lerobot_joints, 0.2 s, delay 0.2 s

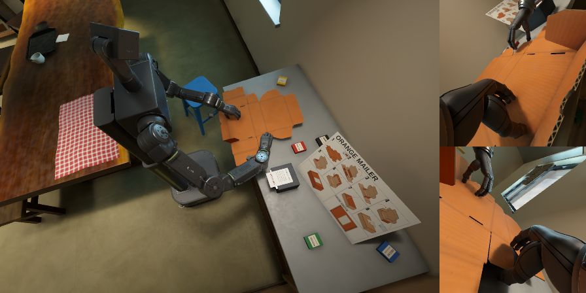R joints 30 40 -47 70 122 -37 -97, 557 -176 30, 35 34 -87, 33 82 46, 50, tips 13 8 105, 17 70 105, 3 71 105, -10 71 102, -23 73 92. L joints 2 21 -38 110 3 -54 16, 432 53 14, 17 -2 -98, -86 49 -16, 50, tips 12 -9 105, 18 -70 106, 3 -72 106, -10 -71 102, -23 -73 92. Torso joints 831. Base. Camera 305 -661 1119, -1 45 -89, 95 -27 -14
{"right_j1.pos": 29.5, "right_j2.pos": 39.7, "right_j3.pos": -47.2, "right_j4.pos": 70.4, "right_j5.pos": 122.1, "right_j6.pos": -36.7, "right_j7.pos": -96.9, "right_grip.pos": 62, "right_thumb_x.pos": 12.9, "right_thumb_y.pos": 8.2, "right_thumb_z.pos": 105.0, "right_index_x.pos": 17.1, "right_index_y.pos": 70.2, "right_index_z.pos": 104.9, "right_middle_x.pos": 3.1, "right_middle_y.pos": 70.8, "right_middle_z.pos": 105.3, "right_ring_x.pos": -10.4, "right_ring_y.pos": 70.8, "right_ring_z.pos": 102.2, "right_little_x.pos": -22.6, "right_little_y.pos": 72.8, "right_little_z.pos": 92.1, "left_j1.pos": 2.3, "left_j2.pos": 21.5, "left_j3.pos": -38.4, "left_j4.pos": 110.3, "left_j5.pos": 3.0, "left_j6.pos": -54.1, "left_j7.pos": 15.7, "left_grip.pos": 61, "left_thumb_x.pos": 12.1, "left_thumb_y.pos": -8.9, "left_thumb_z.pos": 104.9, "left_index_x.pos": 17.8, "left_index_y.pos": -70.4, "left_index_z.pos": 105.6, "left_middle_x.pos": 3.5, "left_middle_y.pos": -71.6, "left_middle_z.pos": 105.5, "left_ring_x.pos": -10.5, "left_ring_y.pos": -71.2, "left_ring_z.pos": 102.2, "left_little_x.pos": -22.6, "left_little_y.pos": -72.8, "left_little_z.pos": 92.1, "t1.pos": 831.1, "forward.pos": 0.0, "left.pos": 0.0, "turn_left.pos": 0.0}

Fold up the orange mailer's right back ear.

{"right_j1.pos": 27.8, "right_j2.pos": 41.4, "right_j3.pos": -46.4, "right_j4.pos": 77.9, "right_j5.pos": 120.1, "right_j6.pos": -32.8, "right_j7.pos": -99.2, "right_grip.pos": 61, "right_thumb_x.pos": 12.6, "right_thumb_y.pos": 8.1, "right_thumb_z.pos": 103.9, "right_index_x.pos": 17.2, "right_index_y.pos": 70.3, "right_index_z.pos": 104.9, "right_middle_x.pos": 3.1, "right_middle_y.pos": 70.8, "right_middle_z.pos": 105.3, "right_ring_x.pos": -10.5, "right_ring_y.pos": 71.4, "right_ring_z.pos": 102.2, "right_little_x.pos": -23.1, "right_little_y.pos": 73.4, "right_little_z.pos": 91.7, "left_j1.pos": 2.4, "left_j2.pos": 21.5, "left_j3.pos": -38.4, "left_j4.pos": 108.8, "left_j5.pos": 3.3, "left_j6.pos": -52.9, "left_j7.pos": 15.6, "left_grip.pos": 43, "left_thumb_x.pos": 10.1, "left_thumb_y.pos": -16.3, "left_thumb_z.pos": 104.0, "left_index_x.pos": 17.9, "left_index_y.pos": -70.3, "left_index_z.pos": 105.7, "left_middle_x.pos": 3.5, "left_middle_y.pos": -68.6, "left_middle_z.pos": 106.5, "left_ring_x.pos": -10.4, "left_ring_y.pos": -71.9, "left_ring_z.pos": 102.2, "left_little_x.pos": -22.5, "left_little_y.pos": -72.8, "left_little_z.pos": 92.2, "t1.pos": 829.8, "forward.pos": 0.1, "left.pos": 0.0, "turn_left.pos": 0.0}
